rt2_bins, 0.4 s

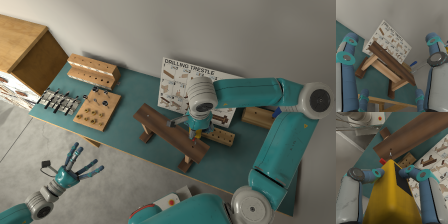R 314 -268 396, -1 -1 -100, 64 -77 0, 34, tips 0 -25 122, 23 0 122, 0 23 122, -24 0 121. L 419 132 309, 45 -89 -8, 5 -7 100, 126, tips 0 73 123, 73 0 123, 0 -73 123, -73 0 123. Base. Camera 116 -114 1025, 42 -13 -90, -42 -91 -7

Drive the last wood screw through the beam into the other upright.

0 128 130 124 128 128 128 216 128 128 128 128 128 128 128 128 128 128 128 128 128 128 128 128 128 128 0 128 128 128 128 128 128 128 128 128 128 128 128 128 128 128
